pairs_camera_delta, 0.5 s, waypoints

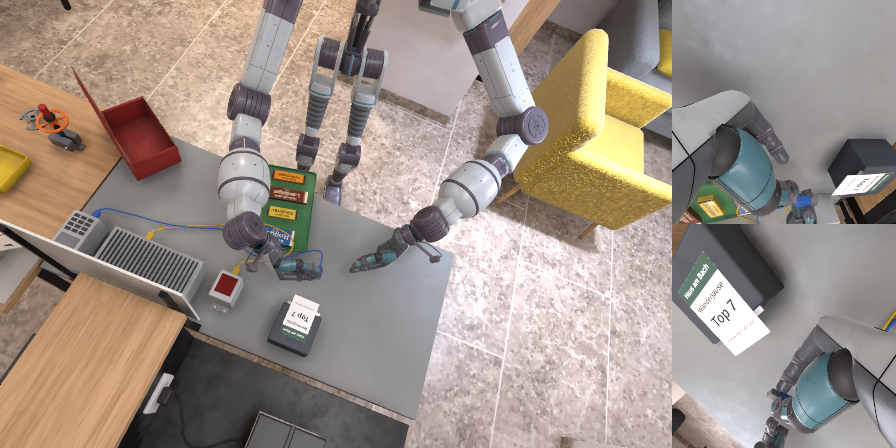R -62 142 1141, 95 22 23, -31 50 81, 0, tips 22 43 153, 25 71 155, 9 55 79. L 63 127 1176, -91 31 -27, 16 -34 -93, 12, tips 21 -35 153, 23 -81 155, 9 -54 93. Base. Camera 1992, 18 -40 -90

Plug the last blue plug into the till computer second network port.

R: position x=+7 y=+10 z=+10 rotation rx=+10.7 ry=+8.2 rz=+6.9 thumb thumb_x=+3 thumb_y=+14 thumb_z=-4 index index_x=+2 index_y=-15 index_z=-6 middle middle_x=+0 middle_y=+0 middle_z=+0 | L: position x=-14 y=-5 z=+4 rotation rx=-0.4 ry=-0.2 rz=+0.0 grip=-1 thumb thumb_x=+0 thumb_y=+0 thumb_z=+0 index index_x=+0 index_y=+0 index_z=+0 middle middle_x=+0 middle_y=+0 middle_z=-1 | base forward=+0 left=+0 turn_left=+0.0
